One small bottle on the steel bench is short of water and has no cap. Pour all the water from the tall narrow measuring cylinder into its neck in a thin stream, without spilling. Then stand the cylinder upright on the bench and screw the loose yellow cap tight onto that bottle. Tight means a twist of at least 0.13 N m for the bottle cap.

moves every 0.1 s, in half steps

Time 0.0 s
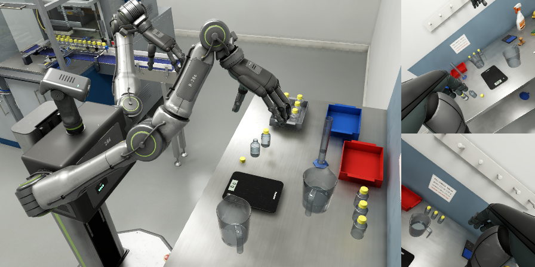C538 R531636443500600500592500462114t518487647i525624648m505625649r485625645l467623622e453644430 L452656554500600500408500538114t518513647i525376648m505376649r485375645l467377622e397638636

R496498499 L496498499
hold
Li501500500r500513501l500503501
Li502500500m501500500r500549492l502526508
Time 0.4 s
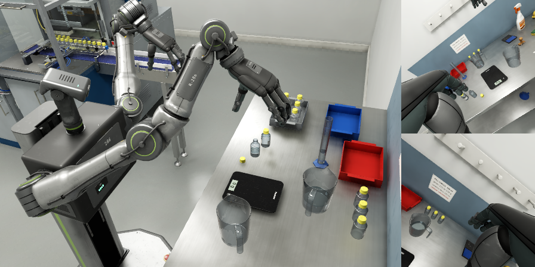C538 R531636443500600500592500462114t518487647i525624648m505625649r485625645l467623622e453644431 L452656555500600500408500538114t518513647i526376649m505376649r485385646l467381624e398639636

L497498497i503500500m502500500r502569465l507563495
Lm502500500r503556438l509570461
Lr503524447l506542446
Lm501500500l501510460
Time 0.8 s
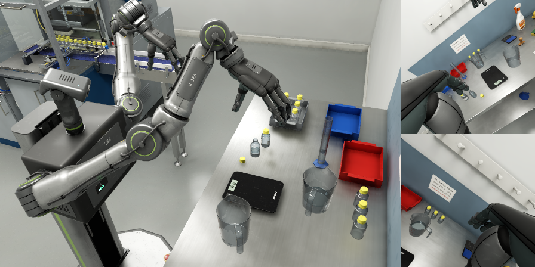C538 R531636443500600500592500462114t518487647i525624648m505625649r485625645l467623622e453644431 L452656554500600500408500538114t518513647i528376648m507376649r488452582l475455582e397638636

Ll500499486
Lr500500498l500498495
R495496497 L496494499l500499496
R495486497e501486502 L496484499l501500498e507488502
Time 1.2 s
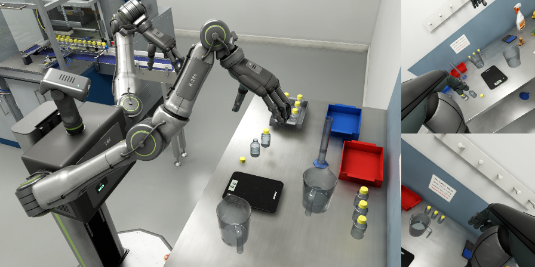C538 R531636443500600500592500462114t518487647i525624648m505625649r485625645l467623622e453644431 L452656554500600500408500538114t518513647i528376648m508376649r488452579l474453572e397638636

R495470497e501472502 L496470499l501500499e509474502
R495452497e499454502 L495454497e507456502
R495440497e495438505 L495440497l500500499e501444498
R496432499e490426509 L497430497e494436493
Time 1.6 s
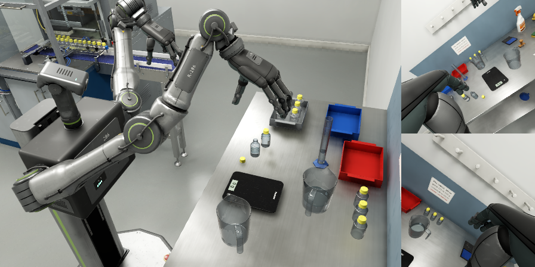C538 R531628443500600500592500462114t518487647i525624648m505625649r485625645l467623622e453638431 L452648554500600500408500538114t518513647i528376648m508376649r488452579l475453571e397632636

R494434500e491430507 L498432499e499438496
R494438500e495436505 L498438499e504442499
R495442497e499442502 L496444499e509446502
R498444499e499444502 L498444499e509448504
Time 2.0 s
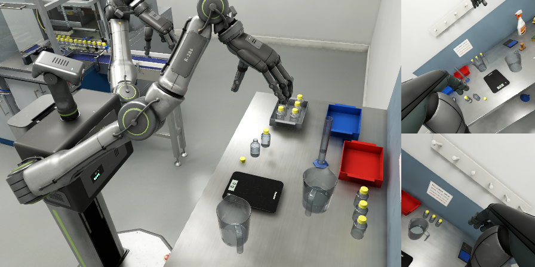C538 R531618443500600500592500462114t518487647i525624648m505625649r485625645l467623622e452627431 L452638554500600500408500538114t518513647i528376648m508376649r488452579l475454571e395622635

R497444497e501444502 L498444499e509448504
R495446497e501446502 L495444497e509448504
R493444498e501444502 L495444497e509446502
R494444500e501444502 L495444497e509446502
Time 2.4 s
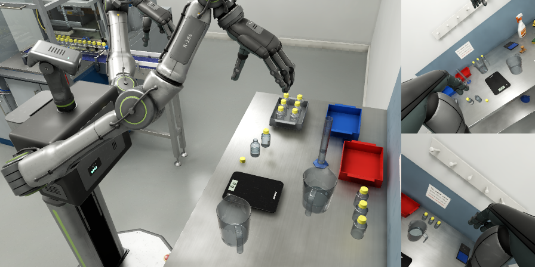C538 R531609443500600500592500462114t518487647i525624648m505625649r485625645l467623622e452618431 L452629554500600500408500538114t518513647i528376648m508376649r488452579l475454571e395613635

R496444499e499444504 L496444499e511446503
R496444499e499444504 L498444499e511446503
R496450499e504452501 L498448499e516450506
R495460497e510466497 L497458497e524460510
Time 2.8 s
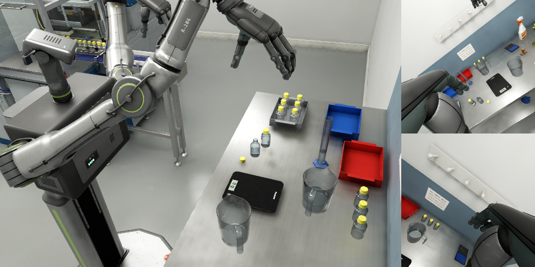C538 R531600443500600500592500462114t518487647i525624648m505625649r485625645l467623622e452609431 L452620554500600500408500538114t518513647i528376648m508376649r488452579l475454571e396604635

R495476497 L495474497e522476511
hold
hold
hold
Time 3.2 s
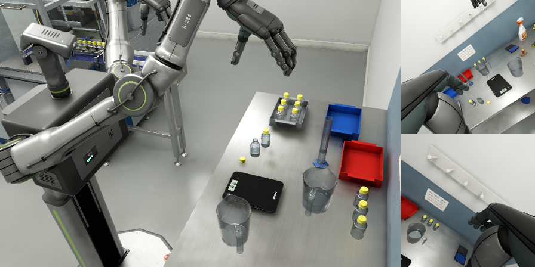C538 R531599443500600500592500462114t518487647i525624648m505625649r485625645l467623622e453607430 L452618554500600500408500538114t518513647i528376648m508376649r488452579l475454571e398601636

hold
hold
hold
L512496497498498499500t500499500
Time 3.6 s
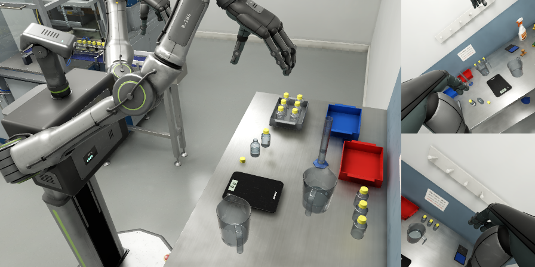C538 R531598443500600500592500462114t518487647i525624648m505625649r485625645l467623622e453607430 L452618554500600500408500538114t518513647i528376648m508376649r488452579l475454571e397601636

L532494497495496495500i500502501m500502500
L572490497489492491500t500496501i500503501m500504500
L607486495484488486500i500504501m500501500
L643484493478482481500t500497501i500503500m500503500
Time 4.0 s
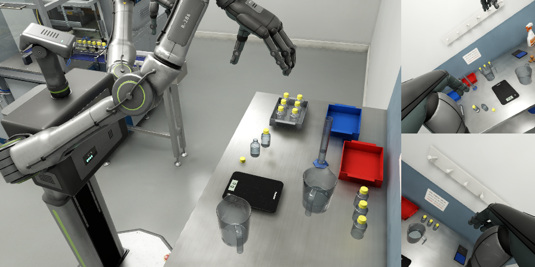C538 R531598443500600500592500462114t518487647i525624648m505625649r485625645l467623622e453607430 L465617554505600493406507534112t518509648i528380650m507378649r488452579l475454571e407603638

L667486489471480479500t500493501i500501500r500500499
L681488485466478476500t500498500m500501500r500499500
L681492485463476477500t500497500i500503500m500503500
L666496483465478479500t500498500i500504500m500505500e671592494
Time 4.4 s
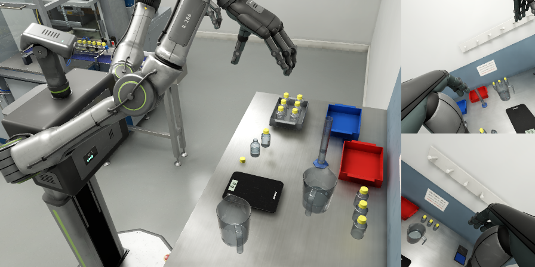C538 R531598443500600500592500462114t518487647i525624648m505625649r485625645l467623622e453607430 L495615552517596476404522519104t518505648i528383650m507382649r488452579l475454571e432612639

L646500480466480482500t500498500i500503500m500505500e624574491
L631504480469480484500t500495500r500500499e580554490
L627508479467480484500t500482501i500508501m500508500r500500497l500499497e574558490
L631514478464478483500t500500499i500502500m500503500r500501500l501500500e597582482
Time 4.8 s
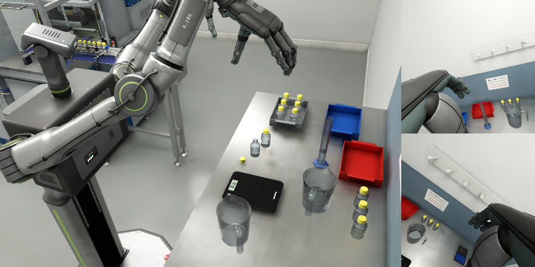C538 R531598443500600500592500462114t518487647i525624648m505625649r485625645l467623622e453607430 L518616548528588461405532504086t518493649i528389650m507389649r488452577l474453569e449622638

L643526475458476483500t500502499i500502499m500503500l500500501e615610474
L657540473454474484500i500501499r500500502e626634461
L663552474448472485500t500498500i500503500m500504500
L661564476446470484500t500496500i500501500m500502500
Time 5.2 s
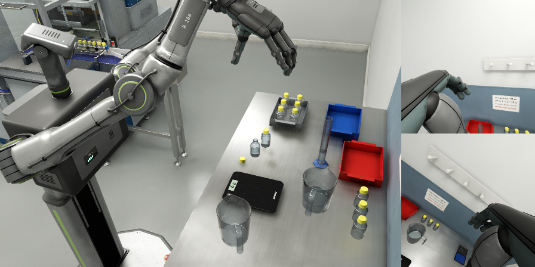C538 R531599443500600500592500462114t518487647i525624648m505625649r485625645l467623622e453607430 L545622543541573445409537482088t518497648i528391649m507392649r488452579l474453571e468641633

L654576478444466484500t500499500
L645588483444464484500t500497500i500503500m500503500
L636602487444464486500t500495500i500505500m500505500
R493498498 L624618491444464486500m500505500
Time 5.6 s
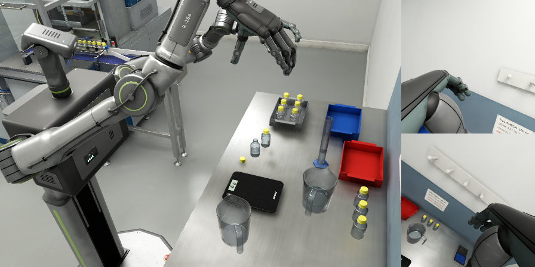C538 R531598443500600500592500462114t518487647i525624648m505625649r485625645l467623622e453607430 L570636540557550435418533454079t518492648i528394649m507396649r488452579l474453571e482668623

L612632492445462488500t500496500i500504500m500505500
L593648493447462488500t499496500i500505500m500504500
L576660491449460487500t499496500i500505500m500504500
L555672489451460487500t500496500i500505500m500504500
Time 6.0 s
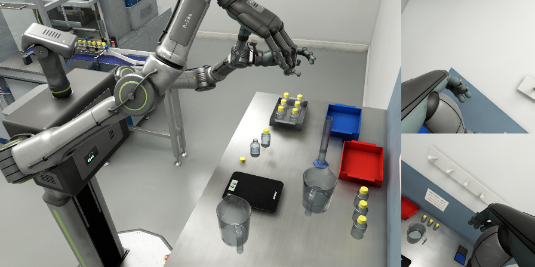C538 R531598443500600500592500462114t518487647i525624648m505625649r485625645l467623622e453607430 L587659540573527437431521430069t518487648i528400649m507401649r488452579l474453571e486700608

L536678486453460486500i500502500m500502500
L511684480457460487500t500501500
L493686473463462487500t500498500i500503500m500503500
L483678467470468490500t500496500i500505500m500505500
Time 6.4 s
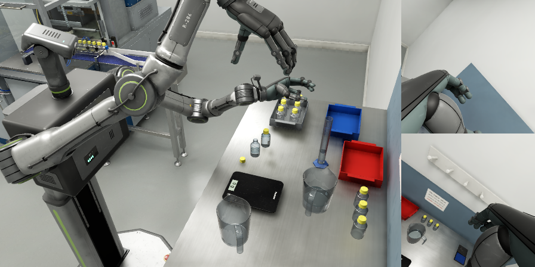C538 R531598443500600500592500462114t518487647i525624648m505625649r485625645l467623622e453607430 L591688537586508450449506414064t518485648i528403649m507404649r488452579l474453571e477731587

L484664463477474492500i500505500m500504500
L501642465484482494500t500492499i500504499m500504499r500500498l501500499
L519622466491488496500t500501500i500501500m500501500r500500499l501500500
L533604470t500501500m500499500r500500501
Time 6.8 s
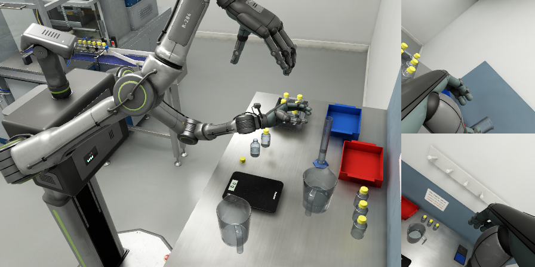C538 R531598443500600500592500462114t518487647i525624648m505625649r485625645l467623622e453607430 L592711532591501458458500409056t518481648i528407649m507408649r488452578l475453571e466748569

L536588473t500502500r500500501
L531568479
L521546486
L510526491
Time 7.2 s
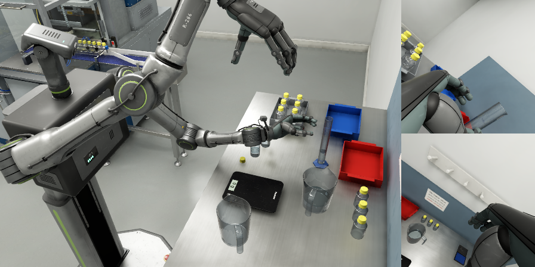C538 R531598443500600500592500462114t518487647i525624648m505625649r485625645l467623622e453607431 L597723529591500459459500409057t518482648i528407649m507407649r488452579l475453571e465750562

hold
hold
hold
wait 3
L496492499
